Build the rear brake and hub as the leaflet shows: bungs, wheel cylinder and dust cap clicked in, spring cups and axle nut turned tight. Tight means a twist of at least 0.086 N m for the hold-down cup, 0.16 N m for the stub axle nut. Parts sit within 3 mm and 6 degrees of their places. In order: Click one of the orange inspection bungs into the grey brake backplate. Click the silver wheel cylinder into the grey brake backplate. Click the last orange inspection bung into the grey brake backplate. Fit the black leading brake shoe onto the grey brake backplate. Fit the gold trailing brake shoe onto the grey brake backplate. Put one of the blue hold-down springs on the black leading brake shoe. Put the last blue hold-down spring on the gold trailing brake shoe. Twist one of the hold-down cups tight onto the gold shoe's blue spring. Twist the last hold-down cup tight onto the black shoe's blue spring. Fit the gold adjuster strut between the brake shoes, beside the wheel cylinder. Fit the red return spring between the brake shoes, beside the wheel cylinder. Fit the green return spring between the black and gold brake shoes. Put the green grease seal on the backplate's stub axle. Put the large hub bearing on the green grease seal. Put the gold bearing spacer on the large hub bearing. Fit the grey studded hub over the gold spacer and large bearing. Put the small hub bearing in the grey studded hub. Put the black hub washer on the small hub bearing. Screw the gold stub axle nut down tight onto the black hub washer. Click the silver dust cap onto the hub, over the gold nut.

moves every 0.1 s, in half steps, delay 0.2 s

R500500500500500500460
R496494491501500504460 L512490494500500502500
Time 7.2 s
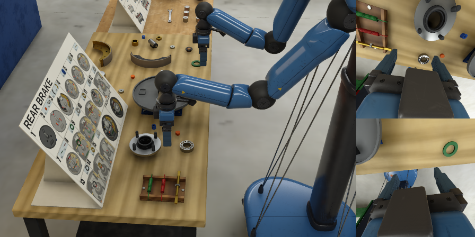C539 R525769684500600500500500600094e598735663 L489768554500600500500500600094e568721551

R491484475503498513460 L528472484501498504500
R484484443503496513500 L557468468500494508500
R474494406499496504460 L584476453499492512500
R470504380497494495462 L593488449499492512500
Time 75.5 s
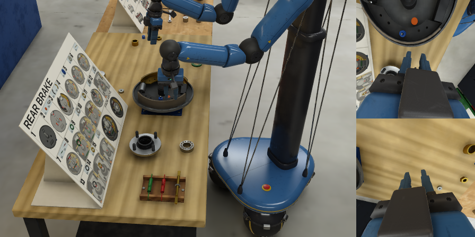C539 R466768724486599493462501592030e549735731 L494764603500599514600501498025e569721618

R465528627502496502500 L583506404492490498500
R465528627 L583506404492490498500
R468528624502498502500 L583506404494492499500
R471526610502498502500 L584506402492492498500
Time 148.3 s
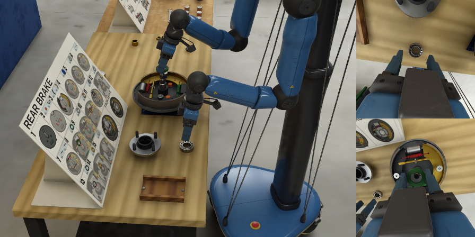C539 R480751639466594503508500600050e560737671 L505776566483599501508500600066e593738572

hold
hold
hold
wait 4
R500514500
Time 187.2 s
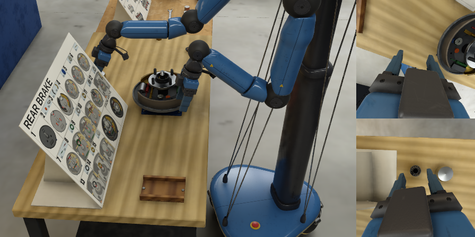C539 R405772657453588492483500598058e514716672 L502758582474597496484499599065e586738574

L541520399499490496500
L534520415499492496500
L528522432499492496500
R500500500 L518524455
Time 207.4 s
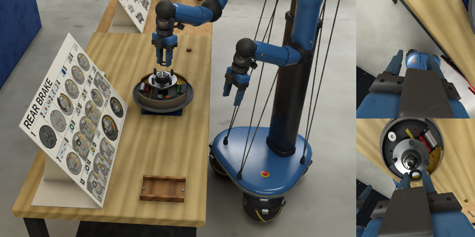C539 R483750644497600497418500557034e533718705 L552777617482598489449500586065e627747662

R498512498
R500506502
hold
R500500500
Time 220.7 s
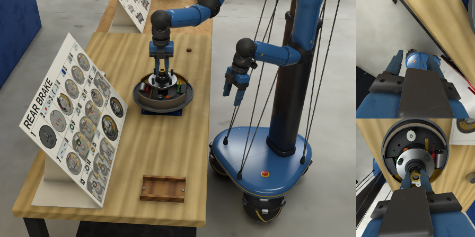C539 R482756639500600500401500513026e531713701 L552777618482598489449500586065e627747662

R500500500500612500500
R500500500500612500500
R500500500500614500500
R500500500500612500500
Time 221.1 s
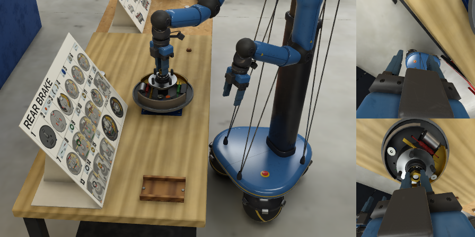C539 R482756639500600500444500583026e531713700 L552777618482598489449500586065e627747662

R500500500500612500500
R500500500498612500500
R500500500498612500500
R500500500500614500500
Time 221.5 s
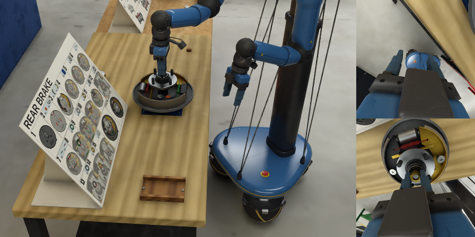C539 R482756639500600500526500596026e531713700 L552777618482598489449500586065e627747662

R500500500500612500500
R500500500498612500500
R498500500500612500500
R498500500500612500500
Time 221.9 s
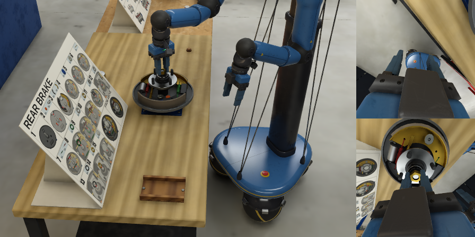C539 R482756639500600500590500544026e531713700 L552777618482598489449500586065e627747662

R498500500500604500500
R498500500500566500500
hold
R498500500500504500500
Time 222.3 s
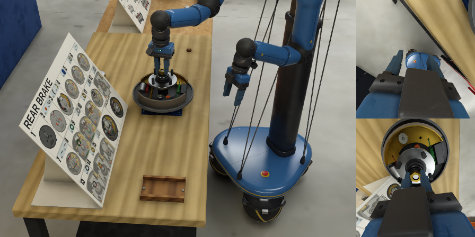C539 R482756639500600500593500463026e531713700 L552776618482598489449500586065e627747662

hold
hold
R498500500500500500511
hold
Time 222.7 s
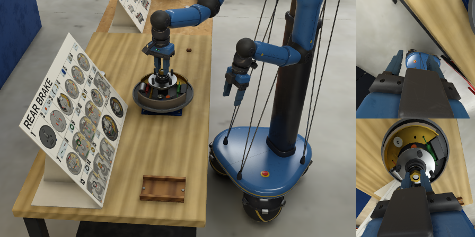C539 R482756639500600500588500453026e531713700 L552776618482598489449500586065e627747662

hold
hold
R500500500
hold
R502500500
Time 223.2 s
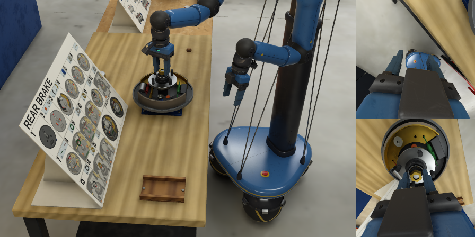C539 R481756639500600500588500453037e531713700 L552777618482598489449500586065e627747662

hold
hold
hold
R500500500500450500500
R500498500500402500500
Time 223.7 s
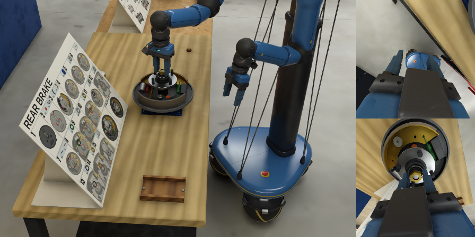C539 R482756639500600500588500453037e531713700 L552777618482598489449500586065e627747662

R500498500500386500500
R500498500498386500500
R502500500498386500500
R500500502500386500500
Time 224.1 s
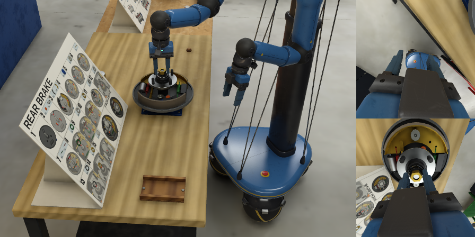C539 R482756639500600500598500520037e531713700 L552777618482598489449500586065e627747662

R500500500500384500500
R500498500500384500500
R500498500500386500500
R502498500500386500500
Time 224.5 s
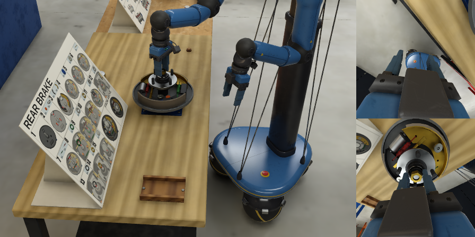C539 R482756639500600500547500588037e531713700 L552777618482598489449500586065e627747662

R502500500500386500500
R500500500500386500500
R500500500500386500500
R500498500500384500500
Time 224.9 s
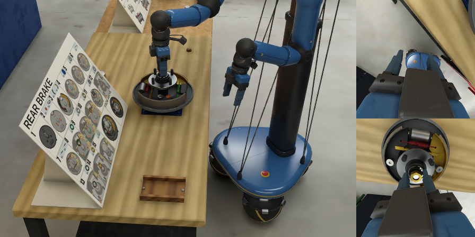C539 R482756639500600500463500593037e531713700 L552777618482598489449500586065e627747662

R500498500500384500500
R500498500500386500500
R500500500500386500500
R500500502500386500500
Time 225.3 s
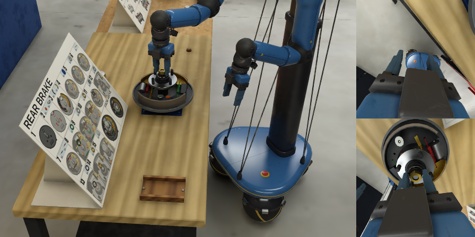C539 R482756639500600500405500531037e531713700 L552777618482598489449500586065e627747662

R500500502500384500500
R500500500500384500500
R502498500500386500500
R502498500500386500500
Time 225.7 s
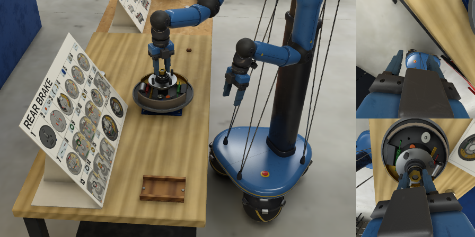C539 R482756639500600500415500447037e531713700 L552777618482598489449500586065e627747662

R500500500498386500500
R500500500498394500500
R500498500500434500500
R500498500500476500500
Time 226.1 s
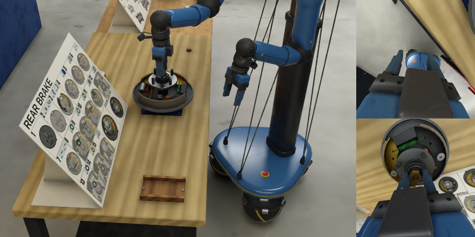C539 R482756639500600500484500401037e531713700 L552777618482598489449500586065e627747662

hold
hold
R500500500500500500463
hold
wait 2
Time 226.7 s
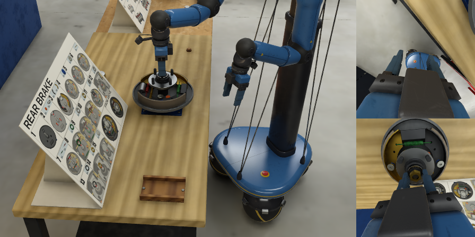C539 R482756639501600500504500400037e531713700 L552777618482598489449500586065e627747662

hold
hold
hold
hold
hold
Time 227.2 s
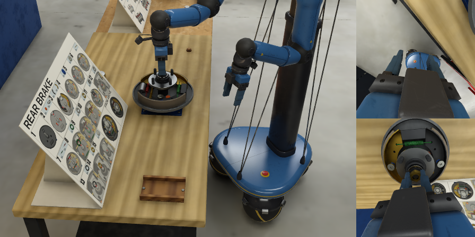C539 R482756639501600500504500400026e530713700 L552777618482598489449500586065e627747662

R500500500500548500500
R500500500500598500500
R500500500500614500500
R500500498500614500500
R500500498500614500500
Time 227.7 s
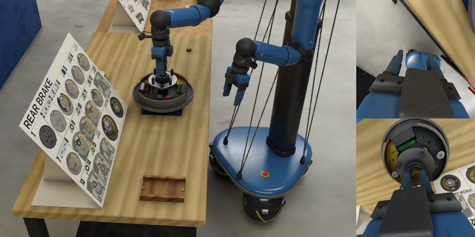C539 R482756639500600500459500409026e531713700 L552776618482598489449500586065e627747662

R500500498500616500500
R500500498500616500500
R500500498500614500500
R500500498500614500500
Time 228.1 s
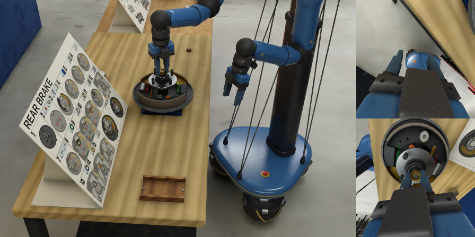C539 R482756639500600500404500473026e531713701 L552776618482598489449500586065e627747662

R498500498500616500500
R498500498500614500500
R498500498500614500500
R498500498500616500500
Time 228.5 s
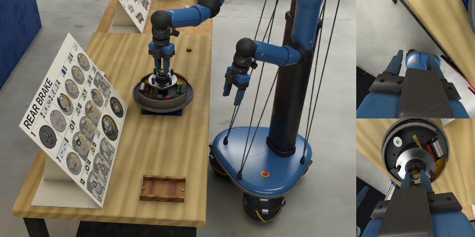C539 R482756639500600500417500556026e531713701 L552776618482598489449500586065e627747662

R498500498500616500500
R498500498500614500500
R498500500500614500500
R498500500500616500500
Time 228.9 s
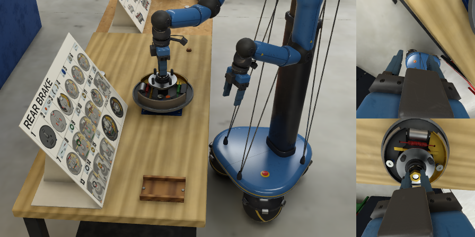C539 R482756639500600500490500599026e531713700 L552776618482598489449500586065e627747662

R498500500500616500500
R498500500498614500500
R498500500498614500500
R498500500500614500500
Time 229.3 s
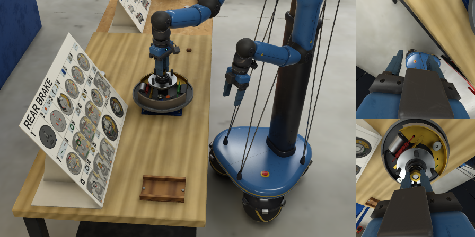C539 R482756639500600500570500572026e531713700 L552777617482598489449500586065e627747662

R498500500500616500500
R498500502500616500500
R500500502500606500500
R500500502500566500500
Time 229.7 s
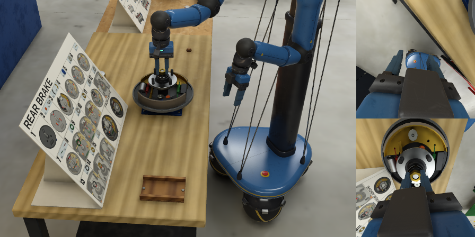C539 R482756639500600500600500492026e531713700 L552777618482598489449500586065e627747662

R500500500500524500500
hold
hold
R500500500500500500511
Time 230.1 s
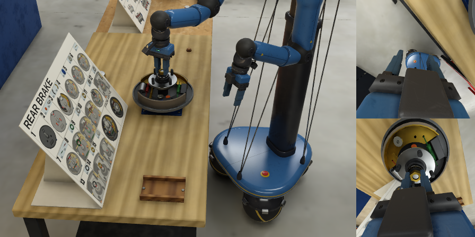C539 R482756639500600500589500453026e531713700 L552777618482598489449500586065e627747662

hold
hold
hold
hold
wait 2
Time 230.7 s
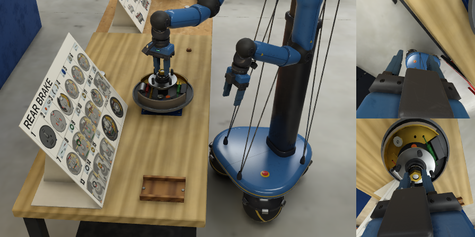C539 R482756639500600500588500453037e531713700 L552777618482598489449500586065e627747662

hold
R500498502500450500500
R500498502500402500500
R500500500500388500500
R502500500500386500500
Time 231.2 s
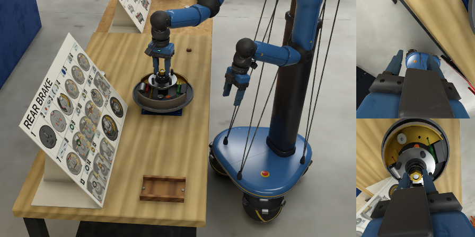C539 R482756639500600500597500478037e531713700 L552777618482598489449500586065e627747662

R502498500500384500500
R500498500500384500500
R500500500500386500500
R500500500500386500500
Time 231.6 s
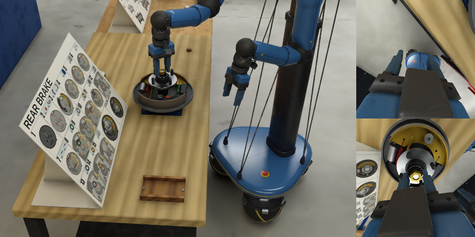C539 R482756639500600500580500560037e531713700 L552777618482598489449500586065e627747662

R500500500500384500500
R500500500500386500500
R500500500500386498500
R500498500500386498500
